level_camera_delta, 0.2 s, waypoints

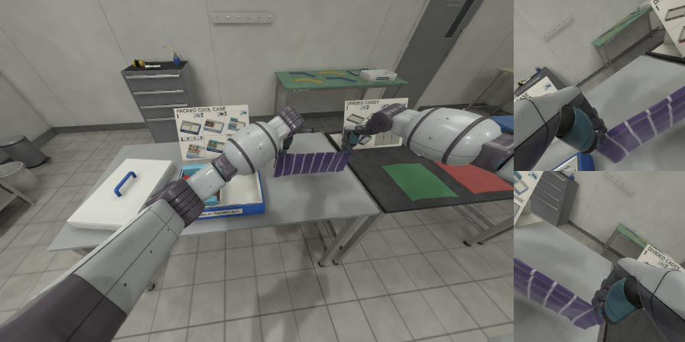R 443 513 692, -1 100 0, -9 0 100, 0, tips 20 47 153, 30 60 154, 6 61 153. L 125 513 666, 0 100 0, 8 0 -100, 0, tips 21 -46 153, 31 -61 155, 5 -59 153. Base. Head -7 44. Camera 683, 0 69 72, 100 0 0

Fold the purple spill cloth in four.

R500500500500500501500t505532486i498479490m501492496 L500500500500500500500t504468486i497522489m501508495 B500500500 E500500
